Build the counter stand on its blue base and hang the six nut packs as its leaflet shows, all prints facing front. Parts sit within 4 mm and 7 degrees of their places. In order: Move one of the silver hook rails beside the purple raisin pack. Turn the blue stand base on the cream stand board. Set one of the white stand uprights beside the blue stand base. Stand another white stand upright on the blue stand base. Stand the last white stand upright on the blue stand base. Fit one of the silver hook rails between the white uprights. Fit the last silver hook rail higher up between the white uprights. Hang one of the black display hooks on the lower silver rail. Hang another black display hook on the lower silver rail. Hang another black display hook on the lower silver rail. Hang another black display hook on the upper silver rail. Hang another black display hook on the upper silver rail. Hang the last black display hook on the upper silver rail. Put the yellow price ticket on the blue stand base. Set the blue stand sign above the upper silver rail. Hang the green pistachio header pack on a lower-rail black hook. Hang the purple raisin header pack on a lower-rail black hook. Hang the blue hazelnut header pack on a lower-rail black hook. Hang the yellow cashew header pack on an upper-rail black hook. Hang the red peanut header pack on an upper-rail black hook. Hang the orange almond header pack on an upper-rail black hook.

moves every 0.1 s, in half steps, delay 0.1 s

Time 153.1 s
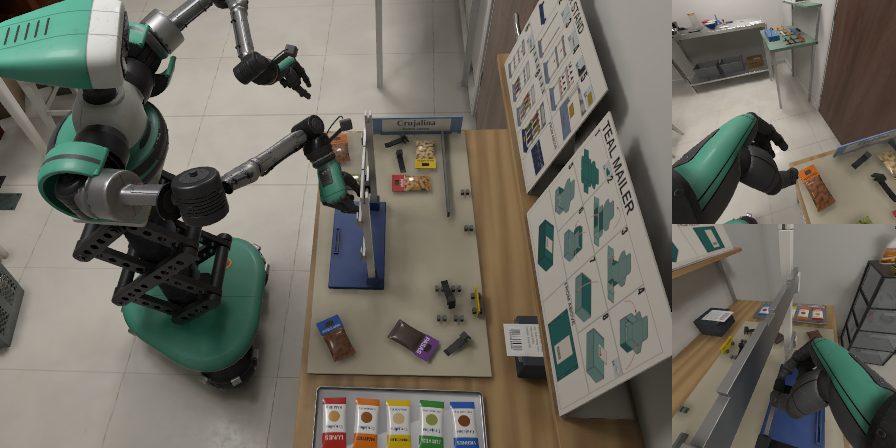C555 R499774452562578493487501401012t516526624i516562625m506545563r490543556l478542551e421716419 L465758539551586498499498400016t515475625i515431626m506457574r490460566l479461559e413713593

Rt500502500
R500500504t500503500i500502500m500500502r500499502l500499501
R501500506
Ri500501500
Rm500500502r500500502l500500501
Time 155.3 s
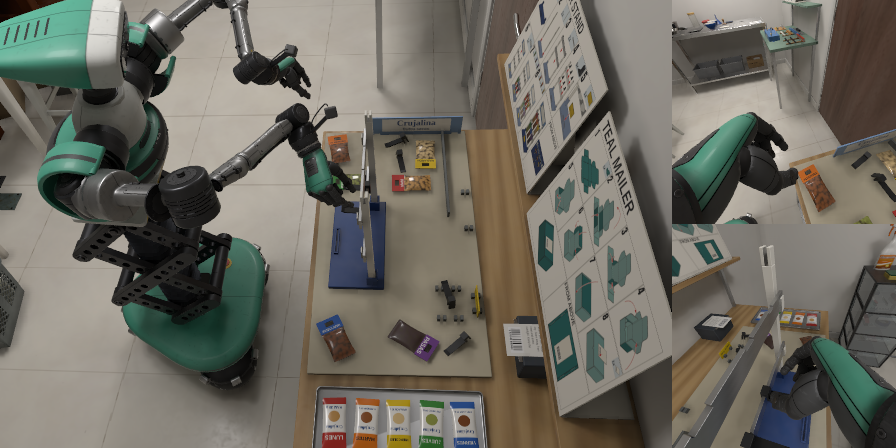C555 R490763449564577496492501400016t515526624i515569625m507544574r490540566l478539560e417710412 L465759540551586498499498400016t515475625i515431626m506457574r490460566l479461559e412713593

R482486423498478494500
R484488409499476492500
R495492402502474490500
R506496399504472489500e414518402
R522504401507472486500e417526418
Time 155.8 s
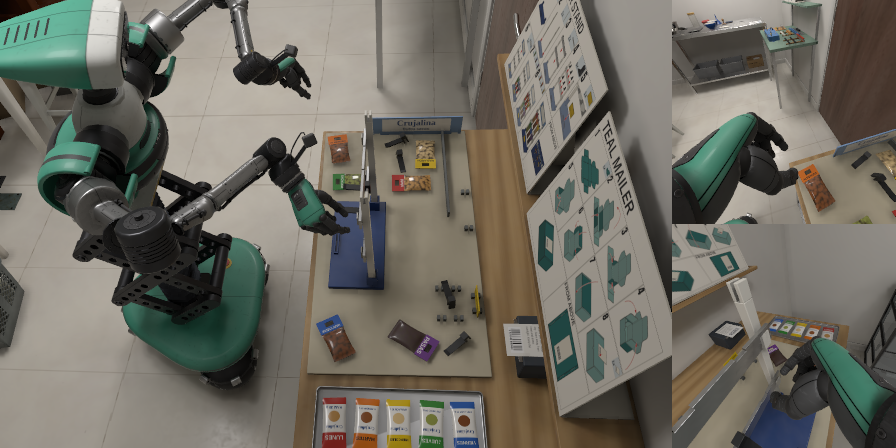C555 R490761424569571513516502401015t515526624i515568625m507543574r490540566l478539560e398711385 L465758539551586498499498400016t515475625i515431626m506457574r490460566l479461559e412713593

R538510407509472485500
R552516414509474485500
R561518419506476484500
R561522425503478486500
R562522432503480488500
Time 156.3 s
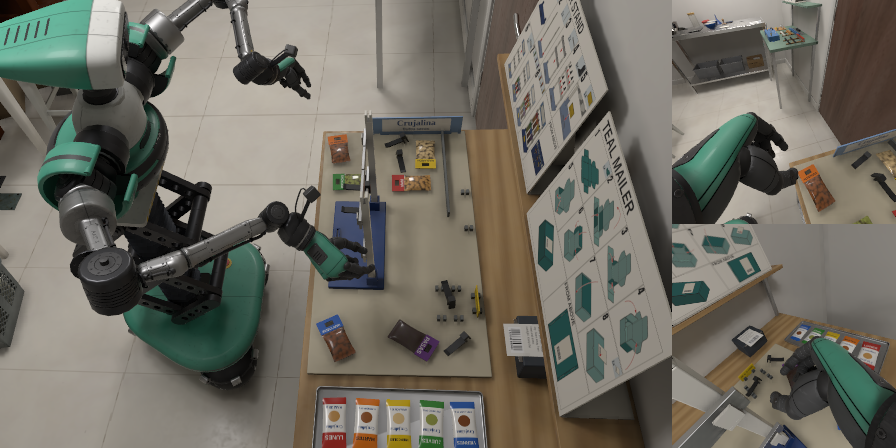C555 R504766403572561534540504408015t515526624i515568625m507543574r490540566l478539560e385719374 L465758539551586498499498400016t515475625i515431626m506457574r490460566l479461559e412713593

R562522436503482488500
R560520441502482488500
R558520447500484491500
R555520452500486491500
R549518457501488493500e534524518
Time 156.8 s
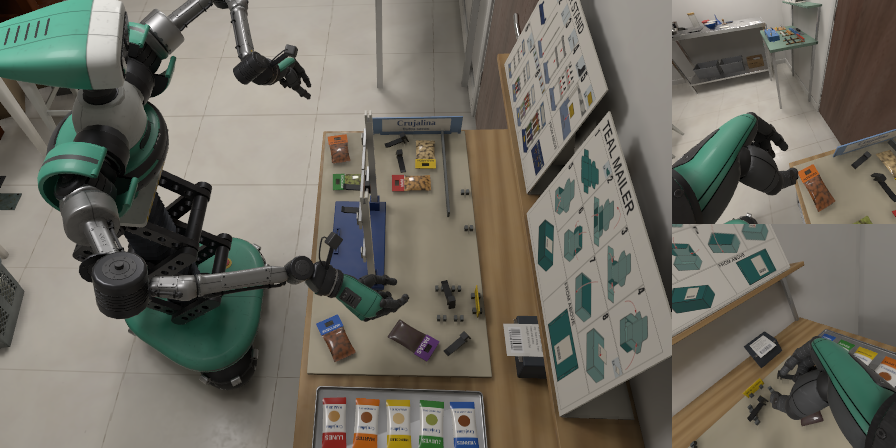C555 R520772388570554546554501416015t515526624i515568625m507543574r490540566l478539560e391724376 L465758539551586498499499400016t515475625i515431626m506457574r490460566l479461559e413713593

R539514465501490493500e527522517
R524508481e518516512
hold
hold
hold
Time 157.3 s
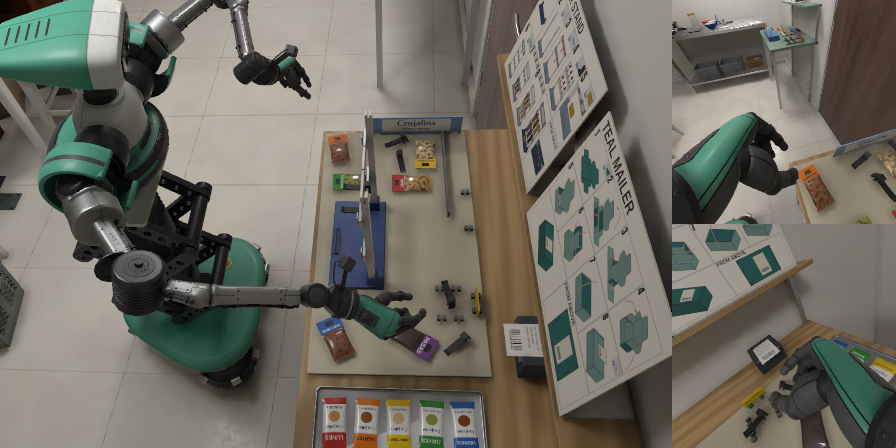C555 R524773384570552549557500418015t515526624i515568625m507543574r490540566l478539560e394727378 L465758539551586498499499400016t515475625i515431626m506457574r490460566l479461559e413713593

hold
hold
R503500501
hold
hold
hold
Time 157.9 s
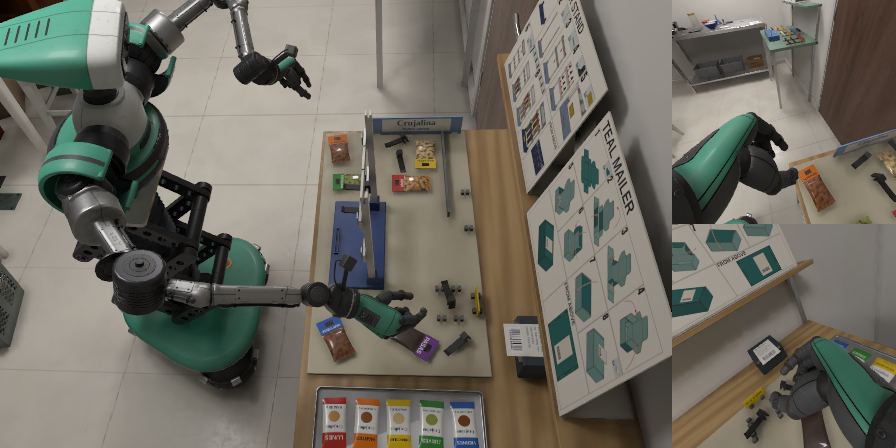C555 R524773385570552549557500418015t515526624i515568625m507543574r490540566l478539560e395727379 L465758539551586498499499400016t515475625i515431626m506457574r490460566l479461559e413713593

B502500500
B507500500
B515500500
R504504500 B523499500
B529499499
B532499499
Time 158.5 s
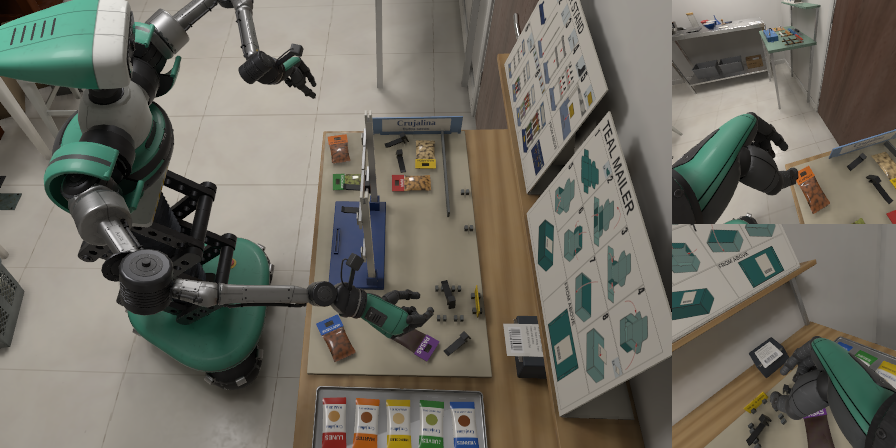C555 R533773384570552549557500418015t515526624i515568625m507543574r490540566l478539560e404727378 L474758539551586498499498400016t515475625i515431626m506457574r490460566l479461559e422713592

B533500499
B533499500
B530499500
B525499500
B519500499
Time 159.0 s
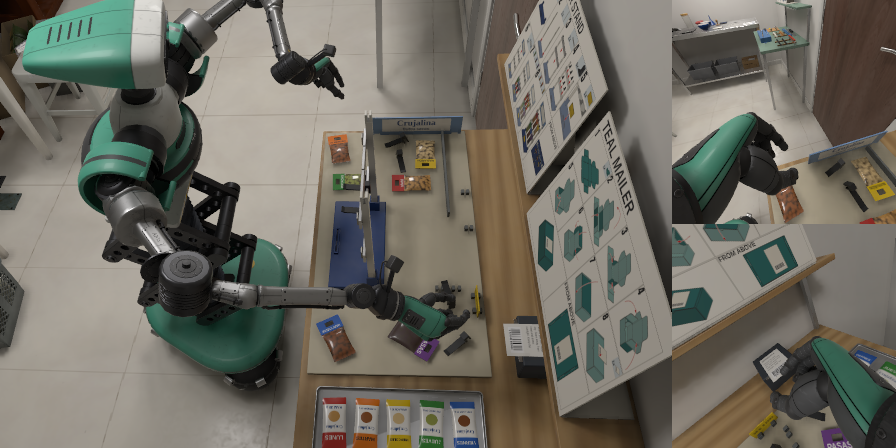C555 R550774382570552549557500418015t515526624i515568625m507543574r490540566l478539560e421727377 L491759537551586498499499400016t515475625i515431626m506457574r490460566l479461559e439713591

B512500500
hold
hold
hold
hold
